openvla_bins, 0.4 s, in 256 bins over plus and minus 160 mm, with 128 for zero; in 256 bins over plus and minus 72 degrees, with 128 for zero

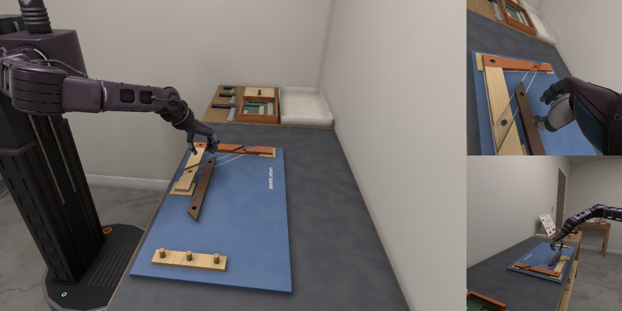R -96 -16 863, -1 86 51, 86 -25 44, 30, tips 13 20 104, 17 62 105, 4 64 105, -11 65 102, -23 67 92. Base. Camera 1406, 1 -85 -52

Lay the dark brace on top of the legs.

135 155 115 128 172 155 119 128 126 128 128 130 128 127 130 129 128 128 128 128 128 128 128 128 128
